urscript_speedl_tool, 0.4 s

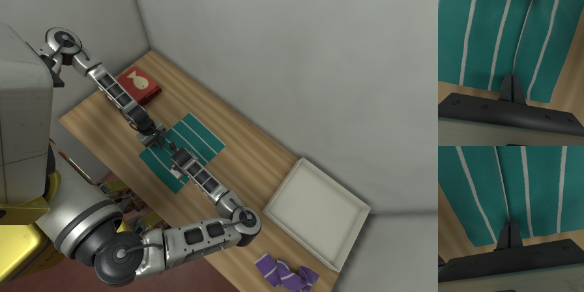R -81 860 197, -3 100 3, 68 0 74, 2. L -203 857 314, 21 96 -19, -67 0 -74, 2. Base. Camera 1653, 7 94 35, 100 -8 0

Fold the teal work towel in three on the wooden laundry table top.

speedl(in_tool([0.002, 0.005, -0.015, -0.01, 0.04, -0.01]), a=5) # right
rq_move(247) # right
speedl(in_tool([0.005, -0.001, -0.014, 0.03, -0.01, 0.01]), a=5) # left
rq_move(246) # left
set_base([0.000, 0.000, 0.000])
